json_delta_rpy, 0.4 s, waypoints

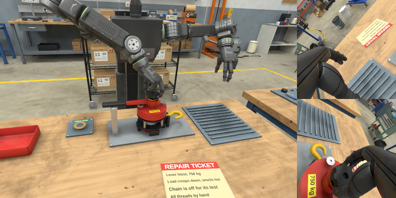R 462 -1 184, -1 -2 -100, 65 76 -2, 45, tips 13 10 105, 20 68 105, 5 68 105, -8 35 48, -18 34 44. L 468 301 252, 0 0 -100, -98 17 0, 81, tips 13 11 103, 20 -89 104, 5 -90 105, -9 -33 56, -18 -33 50. Base. Camera 1068 -187 508, -84 24 -49, 25 97 4

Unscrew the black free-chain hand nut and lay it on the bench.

{"right": {"position": {"x": 1.4, "y": -0.4, "z": 0.2}, "rotation": {"roll": 1.1, "pitch": -0.6, "yaw": 13.8}, "grip": 0.38, "thumb": {"thumb_x": 0.3, "thumb_y": 21.9, "thumb_z": -4.0}, "index": {"index_x": -0.8, "index_y": -11.1, "index_z": -1.8}, "middle": {"middle_x": 0.2, "middle_y": -12.2, "middle_z": -2.8}, "ring": {"ring_x": 0.0, "ring_y": 0.2, "ring_z": -0.6}, "little": {"little_x": 0.0, "little_y": 1.2, "little_z": -1.2}}, "left": {"position": {"x": -0.3, "y": -0.6, "z": 0.6}, "rotation": {"roll": 0.1, "pitch": 0.0, "yaw": 0.0}, "thumb": {"thumb_x": 0.0, "thumb_y": -0.3, "thumb_z": 0.1}, "index": {"index_x": -0.5, "index_y": 0.0, "index_z": 0.0}, "ring": {"ring_x": -0.1, "ring_y": -0.1, "ring_z": 0.0}, "little": {"little_x": 0.4, "little_y": 0.1, "little_z": 0.7}}, "base": {"forward": 0.1, "left": 0.2, "turn_left": 0.0}}
